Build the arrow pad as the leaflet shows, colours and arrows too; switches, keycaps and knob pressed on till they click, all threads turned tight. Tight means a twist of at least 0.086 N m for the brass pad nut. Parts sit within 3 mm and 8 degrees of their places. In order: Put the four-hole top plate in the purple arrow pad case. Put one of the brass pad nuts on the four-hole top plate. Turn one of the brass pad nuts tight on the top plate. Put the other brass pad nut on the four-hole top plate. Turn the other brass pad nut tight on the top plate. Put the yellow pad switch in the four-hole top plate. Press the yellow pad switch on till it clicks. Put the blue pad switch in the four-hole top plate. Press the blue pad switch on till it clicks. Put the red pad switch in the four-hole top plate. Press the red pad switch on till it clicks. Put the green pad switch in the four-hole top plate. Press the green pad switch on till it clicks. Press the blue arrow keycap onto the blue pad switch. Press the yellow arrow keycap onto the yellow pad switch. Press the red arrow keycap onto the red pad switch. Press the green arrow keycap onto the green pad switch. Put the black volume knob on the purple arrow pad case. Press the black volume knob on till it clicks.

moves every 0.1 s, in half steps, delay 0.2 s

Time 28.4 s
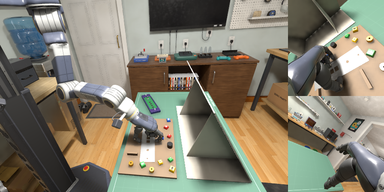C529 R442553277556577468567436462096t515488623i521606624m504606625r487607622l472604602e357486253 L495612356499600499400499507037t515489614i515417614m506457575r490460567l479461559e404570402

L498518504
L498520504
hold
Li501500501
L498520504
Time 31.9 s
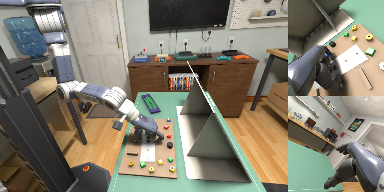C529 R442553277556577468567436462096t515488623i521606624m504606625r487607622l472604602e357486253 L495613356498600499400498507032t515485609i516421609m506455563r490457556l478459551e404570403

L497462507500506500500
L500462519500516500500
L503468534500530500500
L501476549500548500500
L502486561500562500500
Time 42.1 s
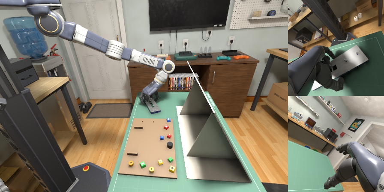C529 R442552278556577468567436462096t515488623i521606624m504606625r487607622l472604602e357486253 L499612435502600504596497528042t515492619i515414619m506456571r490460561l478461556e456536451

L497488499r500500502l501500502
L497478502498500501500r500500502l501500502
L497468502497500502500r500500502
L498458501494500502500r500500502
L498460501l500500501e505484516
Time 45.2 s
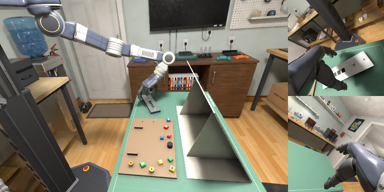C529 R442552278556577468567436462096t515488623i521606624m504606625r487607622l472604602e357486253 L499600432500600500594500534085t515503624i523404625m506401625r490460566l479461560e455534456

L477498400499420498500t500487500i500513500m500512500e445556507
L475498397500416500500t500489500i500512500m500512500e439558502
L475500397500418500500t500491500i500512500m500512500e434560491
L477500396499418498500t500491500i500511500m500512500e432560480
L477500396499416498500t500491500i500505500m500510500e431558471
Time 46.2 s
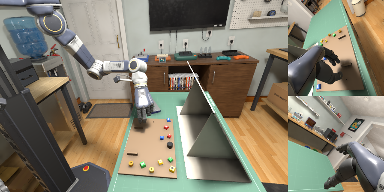C529 R442552278556577468567436462096t515488623i521606624m504606625r487607622l472604602e357486253 L488600379499600501477499597025t515474624i524435625m506434625r490460566l479461560e424563449

L479498406501426497500i500499500m500499500r500500501
L479502411502428499500r500500501l500500501
L479502411502428499500t500501500i500499500
L480502412501430497500
L482502414501432497500
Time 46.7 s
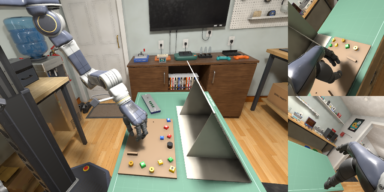C529 R442553277556577468567436462096t515488623i521606624m504606625r487607622l472604602e357486253 L482600352498600500418499557020t515471624i524435625m506435625r490460566l478460560e422568432

L484502429499442498500e558466409
L489502454499464498500
L493504478499482498500
hold
hold
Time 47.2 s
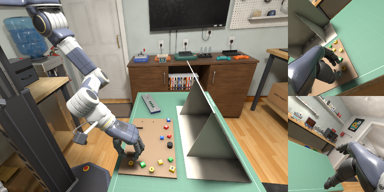C529 R442553277556577468567436462096t515488623i521606624m504606625r487607622l472604602e357486253 L479601332500600500400500506021t515471624i524435625m506435625r490460566l478461560e437561411

hold
hold
hold
hold
L499498506
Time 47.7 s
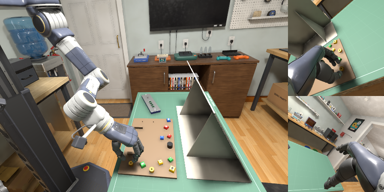C529 R442553277556577468567436462096t515488623i521606624m504606625r487607622l472604602e357486253 L478601331500600500400500504021t515471624i524435625m506435625r490460566l478461560e437561409

hold
hold
hold
L501506502
L501514502
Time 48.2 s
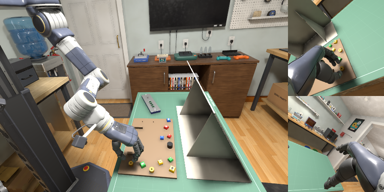C529 R442553277556577468567436462096t515488623i521606624m504606625r487607622l472604602e357486253 L478601331500600500400500504021t515471624i524435625m506435625r490460566l478461560e437561410

L499522503
L499528503
L501526502
L499522503
L499516503
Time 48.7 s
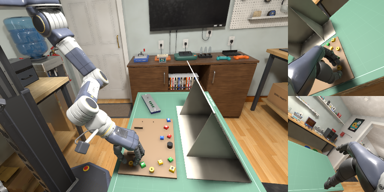C529 R442553277556577468567436462096t515488623i521606624m504606625r487607622l472604602e357486253 L478607331500600500400500504021t515471624i524435625m506435625r490460566l478461560e436562410

L499510503
hold
hold
hold
Lt500496500i500504500m500504500
hold
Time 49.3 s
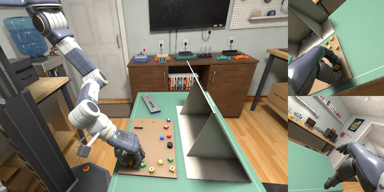C529 R442553277556577468567436462096t515488623i521606624m504606625r487607622l472604602e357486253 L479609331500600500400500504021t515471624i524435625m506435625r490460566l478461560e435562410

Li500505500m500504500
Lt501495500i500505500m500504500
Lt501495500i500504500m500504500
Lt501494500
Lt501496499m500501500
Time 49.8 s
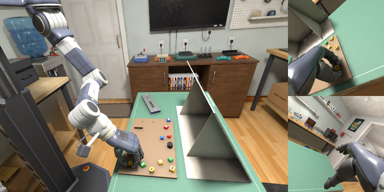C529 R442553277556577468567436462096t515488623i521606624m504606625r487607622l472604602e357486253 L478609331500600500400500504014t514470625i524441625m506440625r490460566l478461560e435562410

Lt501491498i499503499m500502499r500500499l501500499
Lt502486496i499505498m500504498r500500497l501500497
Lt502485495i499506498m500505497
Lt502484495m500505498r500500497l501500497
L502506503r500500497l500500498
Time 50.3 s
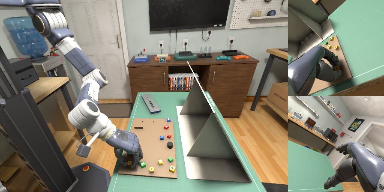C529 R442553277556577468567436462096t515488623i521606624m504606625r487607622l472604602e357486253 L478609331500600500400500504010t514468625i523445625m506443624r490460564l479460558e435562410

L502502503t501486496r500500497l500500498
L502494503r500500497l500500498
L502482506r500500497l500499498
L502466506500496500500
L504462521500486500500t501488496i499506498m500506497r500499498l500499498
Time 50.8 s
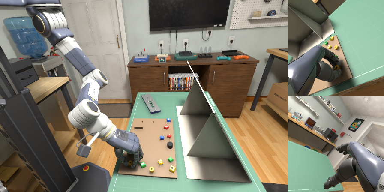C529 R442553277556577468567436462096t515488623i521606624m504606625r487607622l472604602e357486253 L479609331500600500400500504008t515466624i524444625m506443625r490460560l479460554e435562410

L513464544499472498500
L522476574500454500500
L531488597500436500500r499499499l500499499e498504516
L538498612500426500500
L540500619500422500500
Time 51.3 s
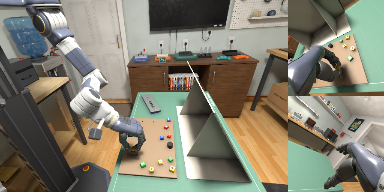C529 R442552277556577468567436462096t515488623i521606624m504606625r487607622l472604602e357486253 L482601343500600500403500477007t515466624i524444625m507443625r490459557l478459552e435563411

L539500621501420502500t500489497r500498499
L539500621503420501500
L540500619503420501500
L540498619502422499500e521488510
L538498612502426499500e527486511
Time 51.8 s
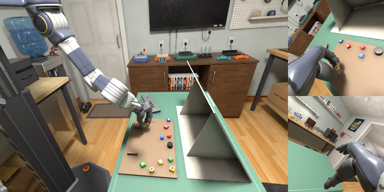C529 R442552277556577468567436462096t515488623i521606624m504606625r487607622l472604602e357486253 L493601375500600500444500417008t515466624i524444625m507443625r490457556l478458551e434564416

L532500599500434500500e524486503
L528500589500440500500e513490484
L525504582500446500500e512490482
L520510571500454500500
L516512549502468499500
